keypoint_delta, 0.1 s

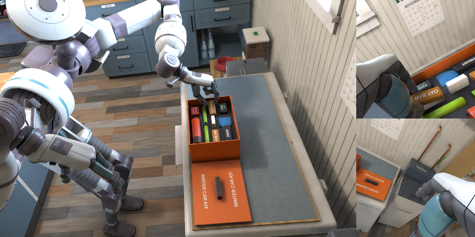R -299 600 428, 0 100 -1, 98 0 -19, 119, tips 21 -14 152, 30 130 154, 6 130 155. L 32 882 1005, 26 96 -12, -96 26 0, 11, tips 22 -35 153, 23 -78 155, 9 -54 83. Base. Camera 1018, -9 69 72, 99 13 0

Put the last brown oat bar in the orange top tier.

R500501499t500500500i500500500 L497501497512498500490504500t501496499i501505499m500500500 B500500500
